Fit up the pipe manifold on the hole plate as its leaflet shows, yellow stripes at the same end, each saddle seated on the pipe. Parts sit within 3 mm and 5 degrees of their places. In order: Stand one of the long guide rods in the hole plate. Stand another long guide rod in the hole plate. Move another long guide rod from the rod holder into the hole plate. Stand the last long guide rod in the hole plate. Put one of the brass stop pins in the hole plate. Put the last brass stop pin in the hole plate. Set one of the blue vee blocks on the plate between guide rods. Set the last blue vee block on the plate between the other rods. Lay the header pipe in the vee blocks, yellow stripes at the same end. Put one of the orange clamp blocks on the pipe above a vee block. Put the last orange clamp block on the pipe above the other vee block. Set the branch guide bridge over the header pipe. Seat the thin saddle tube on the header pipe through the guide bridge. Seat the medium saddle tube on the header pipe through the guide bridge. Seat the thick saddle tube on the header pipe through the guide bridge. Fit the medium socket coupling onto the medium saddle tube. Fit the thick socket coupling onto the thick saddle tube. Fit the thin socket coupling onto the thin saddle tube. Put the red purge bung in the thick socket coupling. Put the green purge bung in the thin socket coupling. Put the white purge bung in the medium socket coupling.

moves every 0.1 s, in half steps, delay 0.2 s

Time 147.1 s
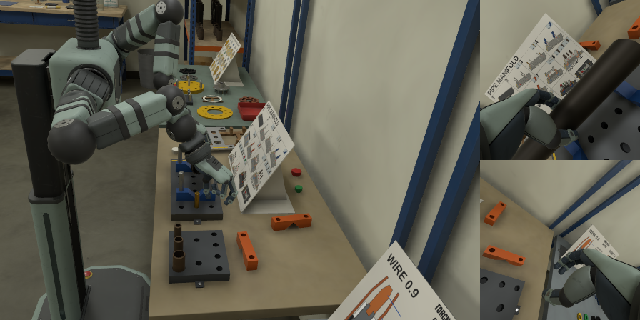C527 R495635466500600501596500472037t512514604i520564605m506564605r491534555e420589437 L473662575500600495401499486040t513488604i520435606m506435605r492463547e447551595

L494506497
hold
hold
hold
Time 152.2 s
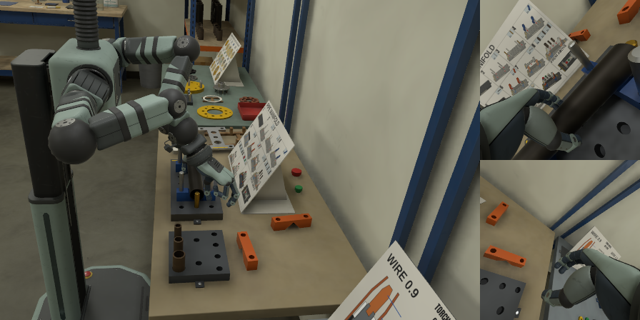C527 R498640469500600500597500477041t512513604i520566605m506566605r491534555e422588437 L473676573500600496401500484057t513495604i520426606m506426605r492467556e458572603

R549578545499468499500 L504416534500496500500r500500499
R549578545500468497500 L511428559500494500500e479442576
R549580545500468497500 L518444581500492500500e478458594
R543586542500470497500 L520460597501490501500e476470606
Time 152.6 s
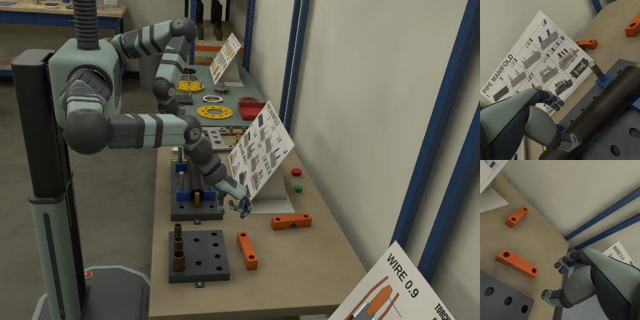C527 R509658478500600500600501502041t512513604i520566605m506566605r491534555e433581441 L474658579501600496402500482056t513495604i520427606m506426605r492466556e454558613

R537586537501474499500 L520470603501488501500e470480603
R528582526501480499500 L518476604503488500500e466488608
R515568516501488499500 L514478603501488499500
R505544510 L510478604501488499500
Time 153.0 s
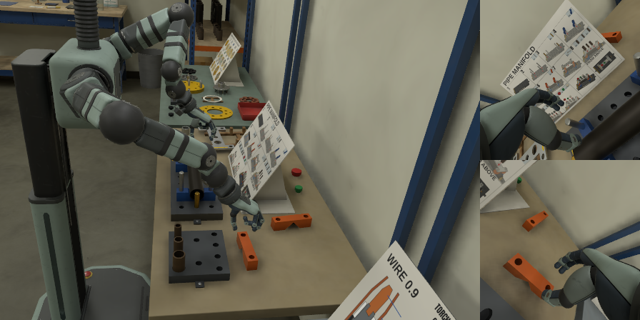C527 R517674485499600500598501519041t512513604i520566605m506566605r491534555e447583450 L478652597501600496403500475056t513495604i520427606m506426605r492466556e448553635

R499518504500498497500 L506478606501488501500
L499478608501488501500
L496478608500488500500e422514597
R499496501500500500500 L489478607501488499500e417522590
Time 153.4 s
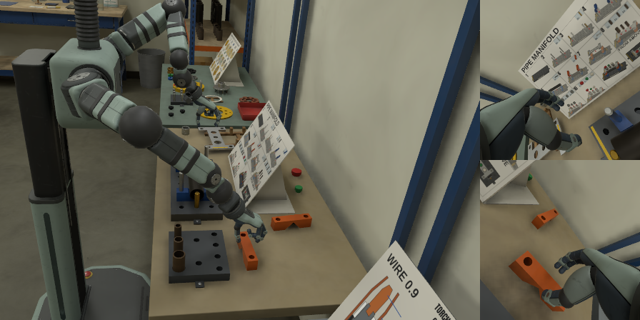C527 R519682487500600500597500522041t512513604i520566605m506566605r491534555e450585452 L480647619500600497406500467056t513495604i520427606m506426605r492466556e435552656

L485478608503488500500e411526582
L479478606503488500500
L473476603501488501500
L467476600501488501500
